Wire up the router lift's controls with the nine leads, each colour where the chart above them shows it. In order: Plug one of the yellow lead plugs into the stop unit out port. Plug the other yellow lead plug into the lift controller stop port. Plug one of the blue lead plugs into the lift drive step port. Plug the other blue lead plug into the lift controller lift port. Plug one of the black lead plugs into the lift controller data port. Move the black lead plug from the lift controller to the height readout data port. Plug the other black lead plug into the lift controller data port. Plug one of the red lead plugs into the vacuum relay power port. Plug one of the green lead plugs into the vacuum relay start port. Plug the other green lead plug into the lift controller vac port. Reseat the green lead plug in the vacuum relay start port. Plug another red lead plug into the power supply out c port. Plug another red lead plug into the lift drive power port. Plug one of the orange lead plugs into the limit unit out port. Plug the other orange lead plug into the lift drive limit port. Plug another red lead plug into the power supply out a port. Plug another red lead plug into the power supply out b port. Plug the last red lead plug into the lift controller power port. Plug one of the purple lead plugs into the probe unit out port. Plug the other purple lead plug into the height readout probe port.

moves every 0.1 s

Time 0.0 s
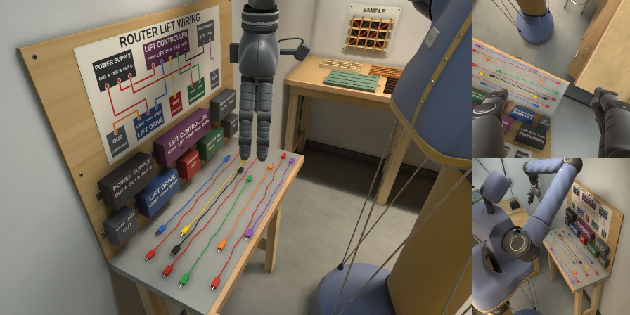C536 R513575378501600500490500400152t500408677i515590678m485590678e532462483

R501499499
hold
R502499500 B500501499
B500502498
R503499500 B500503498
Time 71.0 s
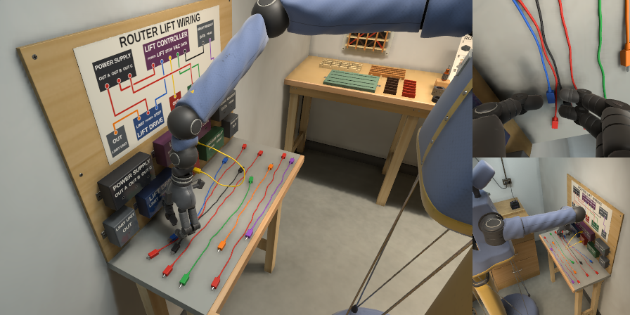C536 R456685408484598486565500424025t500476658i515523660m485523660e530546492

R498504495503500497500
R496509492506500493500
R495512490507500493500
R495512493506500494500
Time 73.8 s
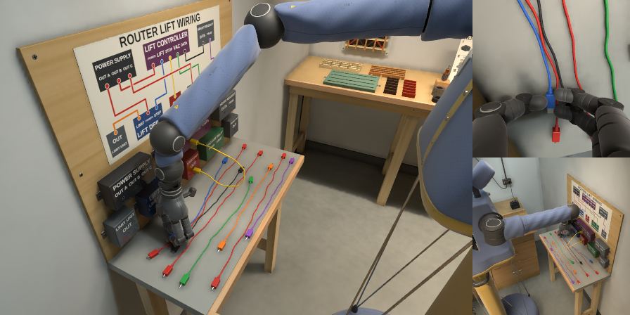C536 R454692406494600495565500424010t500482659i515513660m485515659e524550477

hold
Rt500506497i500495498m500496498
hold
hold
Rt500507497i500494498m500495498
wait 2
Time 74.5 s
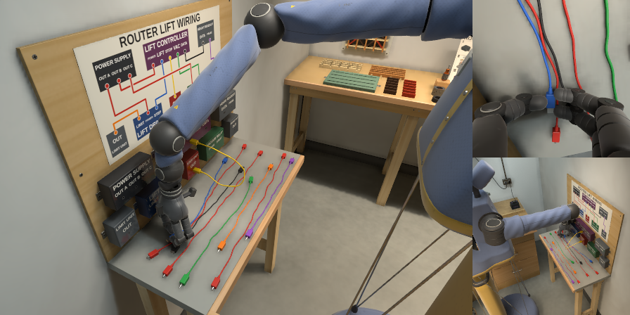C536 R454692406494600495565500424009t500482659i515513660m485515659e524549477

R501496499
R502491499
R507487498501497500500t500507496i500492496m500495498e500488502
R514486498501494500500
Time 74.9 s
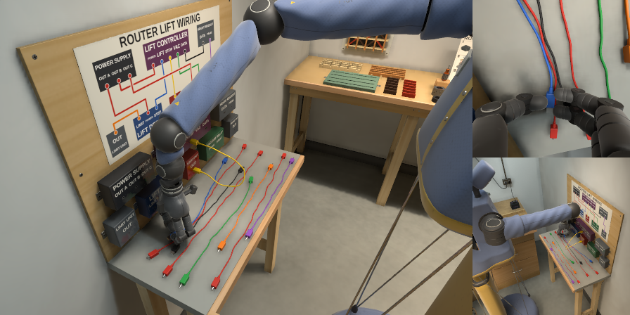C536 R455689405494600495567500426009t500482659i515513660m485514659e524547478

R523490496500490500500
R531495495500486500500
R536499494500484500500
R535499494500484499500
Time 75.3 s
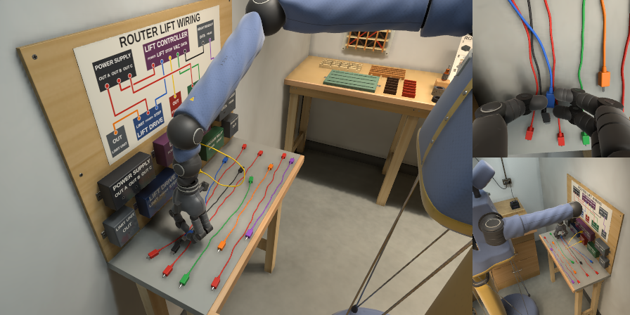C536 R468687404495600494581501441009t500482659i515513660m485514659e526542483

R531501495500486499500e502494506
R524503495500489499500
R514507496500493499500
R506511498
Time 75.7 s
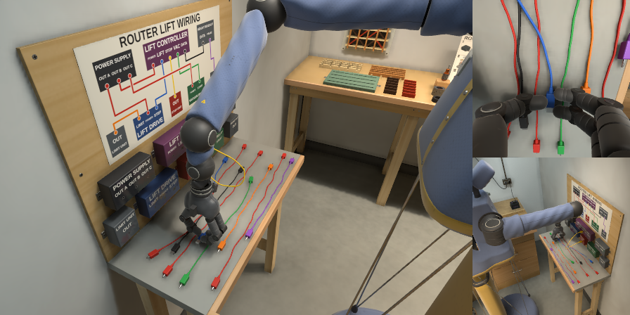C536 R477689402496600494588500453009t500482659i515513660m485514659e526540485

R502511499
R500507499
R500503499
hold
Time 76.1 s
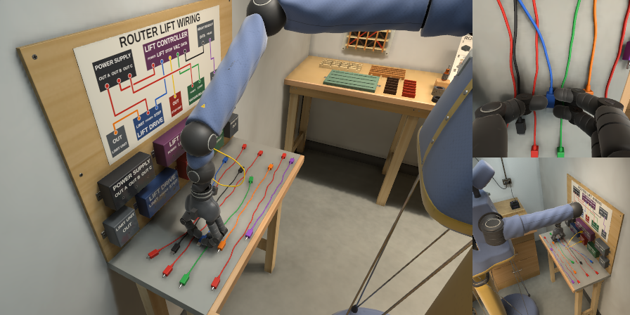C536 R477692402497600494588500453009t500482658i515514660m485514659e526543484

hold
Rt500504498i500496498m500497499
Rt500500501i500499500m500499500
Rt500498500i500501500m500502500
Rt500497500i500503500m500503500
Rt500495500i500504500m500505500
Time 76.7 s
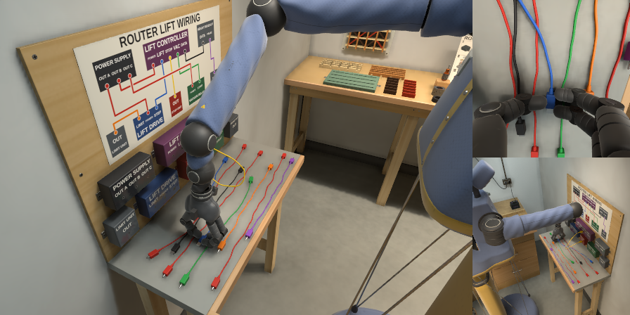C536 R477692403497600494588500453011t500481658i515515660m485515659e526543484

Rt500493500i500509500m500507500
Rt500496500i500507500m500505500
Rm500504501
Ri500501500
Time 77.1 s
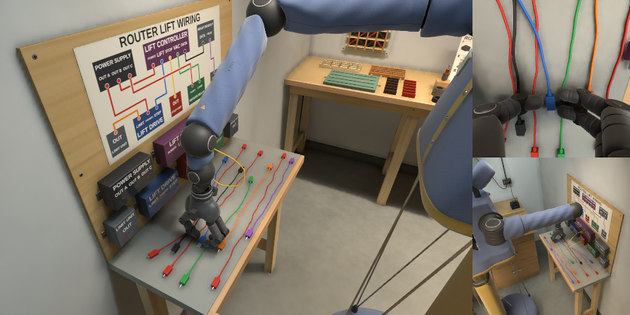C536 R477692403497600494588500453024t500475658i515523660m485522660e526543484

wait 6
R501498499
R501496499500500501500
R501492499499499501500
R501489501496498502500
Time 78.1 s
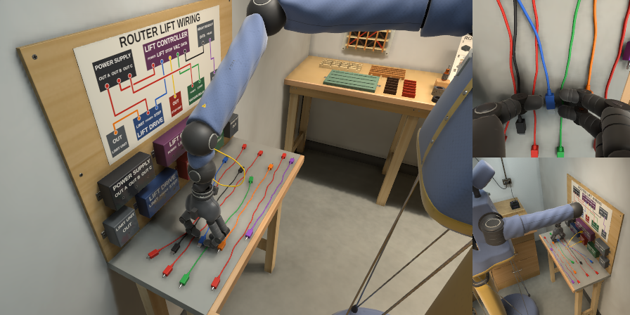C536 R477691402496600493588500453024t500476658i515523660m485522660e527542485

R502487503493496503500
R503489504492496504500
R502492502493496504500
R502496500495497502500
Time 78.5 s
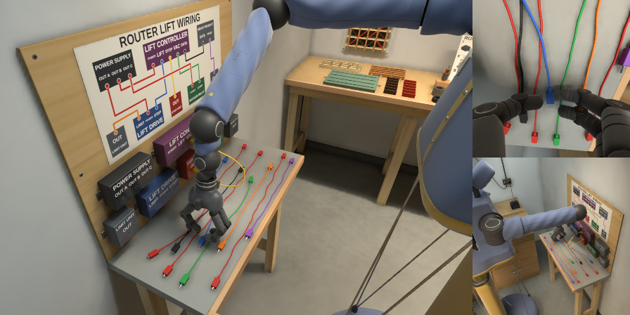C536 R478687404491598483591501458024t500476658i515523660m485522660e532541496

hold
R501499498
hold
hold
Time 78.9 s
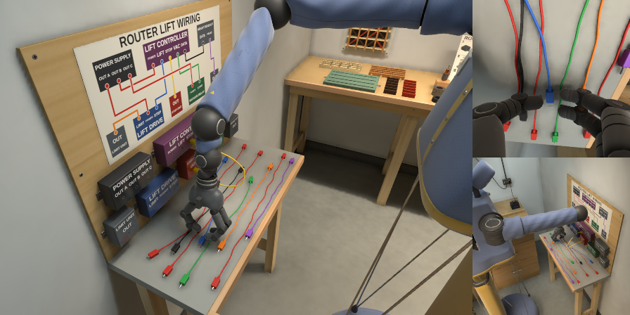C536 R478687404491598481591500459024t500476658i515523660m485522660e533541498

hold
hold
R498501499500496500500
R497504499500490500500e496499493
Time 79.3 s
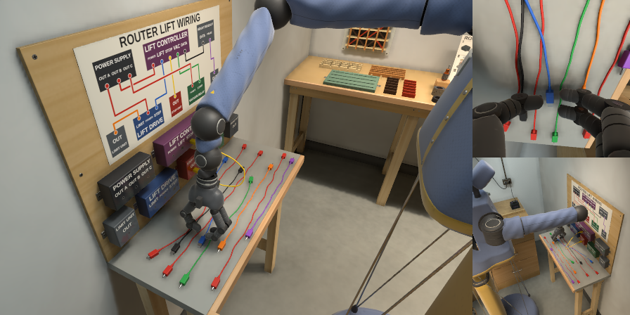C536 R477687404492598480592500461024t500476658i515523660m485522660e533541497

R495507500501486500500e495498490
R495509500501485500500e494500488
R497510499500489500500e495505490
R499511499500495500500e497507493
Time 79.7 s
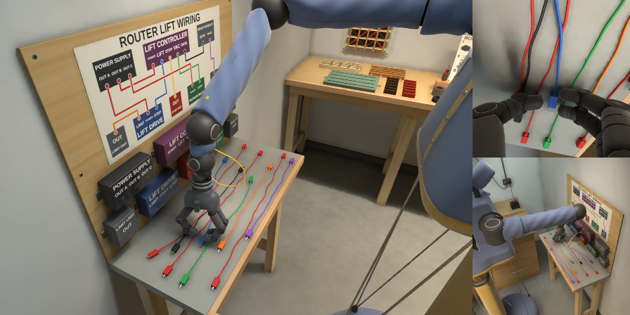C536 R475691404496598480598500479024t500476658i515523660m485522660e530541493

R500508499e500507498
R500505499
R501503499
hold
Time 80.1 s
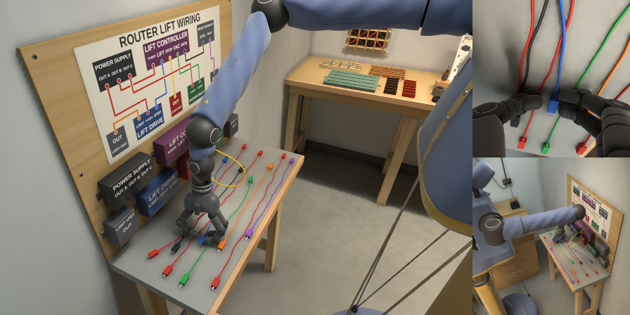C536 R476693404496598480598500480024t500475658i515522659m485522660e530542492

hold
Rt500505500i500497501m500496500
R500501499t500506500i500496501m500495500
Rm500495500
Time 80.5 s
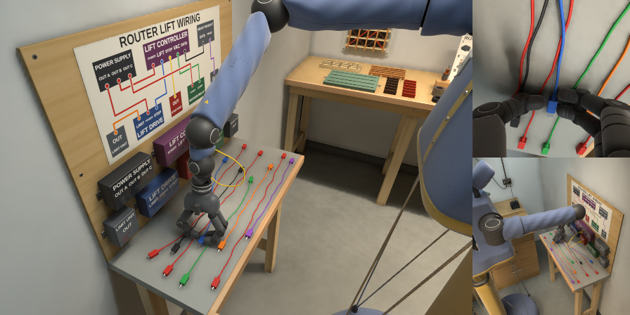C536 R475693404496598480598500480017t500479658i515520659m485519660e530542492

Ri500496501m500495500
Rt500503501i500496501m500495500
Ri500496501m500495500
Rt500503500i500496501m500498500
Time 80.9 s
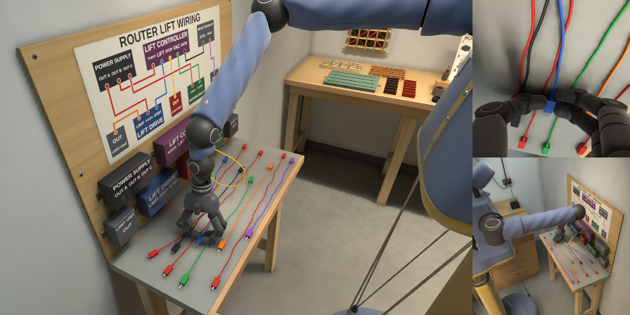C536 R475693404496598480598500480011t500482659i515516659m485515661e530542492

R501501499500499500500t500498500i500496501m500500499
Ri500496501
Ri500495500
hold
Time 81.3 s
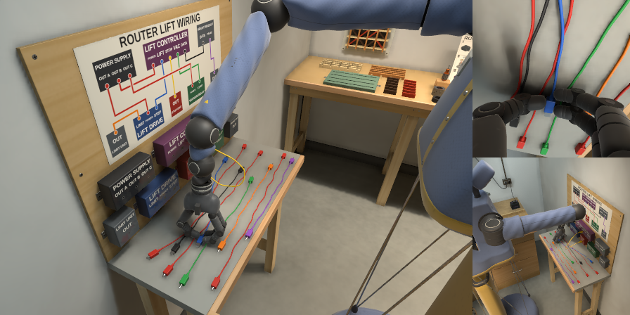C536 R476693404496598480598500481011t500480658i515513660m485515660e530542492

Ri500496500
Ri500496500
hold
Ri500496500
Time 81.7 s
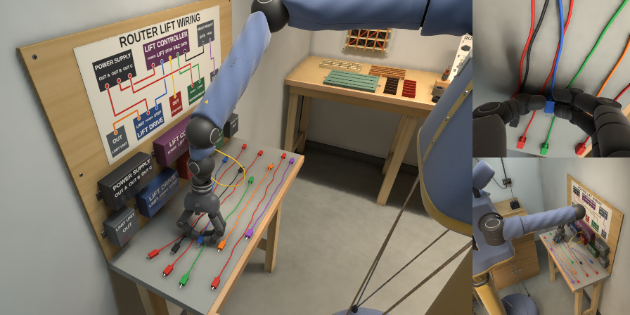C536 R476693404496598480598500481010t500480658i515511659m485515660e530542492

Rt500505498i500497499m500497499
Rt500515492i500490494m500489494
Rt500524485i500483489m500481489
Rt500525484i500480488m500479488
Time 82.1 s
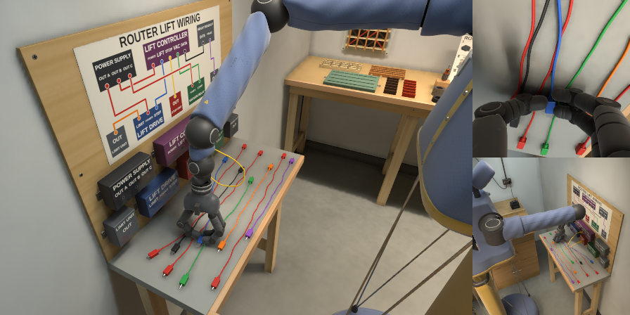C536 R475693404496598480598500481006t500483658i515510659m485514659e530542492

hold
Rt500525483i500480488
R501500499m500478487
hold
R500499499
hold
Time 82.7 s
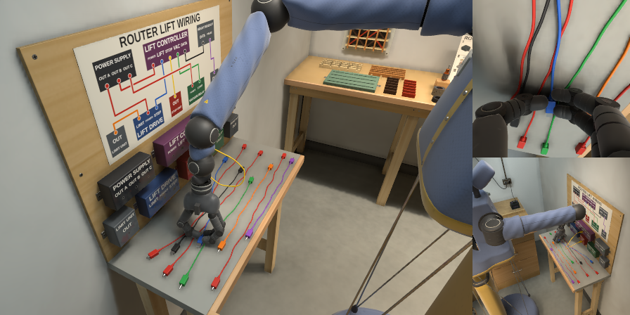C536 R475693404496598480598500481006t500484658i515509659m485515660e530542492

hold
R501499499
Rt500526482i500479487m500477487
hold
